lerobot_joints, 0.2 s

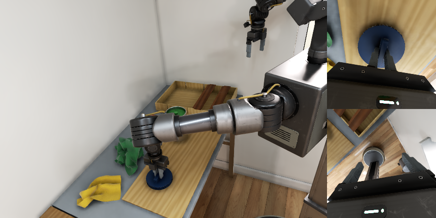R joints 139 36 -126 108 -75 35 154, 484 -309 426, 0 0 -100, 0 -100 0, 110. L joints 85 54 -122 93 -55 -5 63, 467 447 43, 0 0 -100, -91 -42 0, 17. Torso joints 865. Base. Camera -265 858 961, 70 -47 -54, -62 -78 -12
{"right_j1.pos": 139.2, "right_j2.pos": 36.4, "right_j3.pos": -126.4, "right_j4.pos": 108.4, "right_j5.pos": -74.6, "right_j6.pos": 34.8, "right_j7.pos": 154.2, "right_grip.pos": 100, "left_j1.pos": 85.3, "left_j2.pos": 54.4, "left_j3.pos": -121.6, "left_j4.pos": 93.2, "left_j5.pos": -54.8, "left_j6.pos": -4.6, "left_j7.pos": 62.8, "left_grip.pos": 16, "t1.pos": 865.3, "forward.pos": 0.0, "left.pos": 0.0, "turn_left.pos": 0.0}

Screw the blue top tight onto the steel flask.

{"right_j1.pos": 139.3, "right_j2.pos": 36.5, "right_j3.pos": -126.4, "right_j4.pos": 108.5, "right_j5.pos": -74.6, "right_j6.pos": 34.8, "right_j7.pos": 154.2, "right_grip.pos": 100, "left_j1.pos": 87.2, "left_j2.pos": 55.2, "left_j3.pos": -121.0, "left_j4.pos": 95.2, "left_j5.pos": -57.1, "left_j6.pos": -4.4, "left_j7.pos": 64.3, "left_grip.pos": 0, "t1.pos": 865.4, "forward.pos": 0.1, "left.pos": 0.0, "turn_left.pos": 0.0}
